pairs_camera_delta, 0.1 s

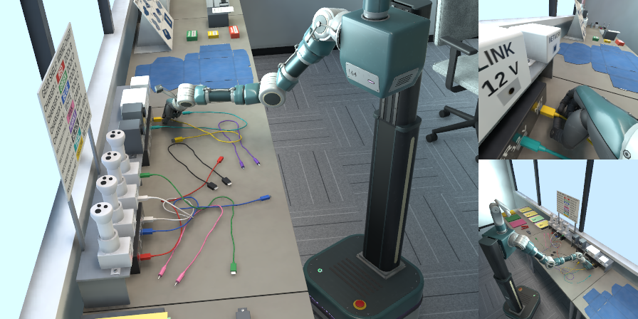R -301 -152 2270, -45 75 48, -8 -57 82, 3, tips 17 34 106, 18 61 108, 6 43 74, -10 40 66, -21 39 60. Base. Camera 1168, -5 -82 -57

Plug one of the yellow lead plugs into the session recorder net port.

position x=-1 y=+0 z=-1 grip=-3 thumb thumb_x=+0 thumb_y=+1 thumb_z=+0 index index_x=+0 index_y=-5 index_z=+0 middle middle_x=+1 middle_y=+0 middle_z=+1 ring ring_x=+0 ring_y=+0 ring_z=+0 | base forward=+0 left=+0 turn_left=+0.0
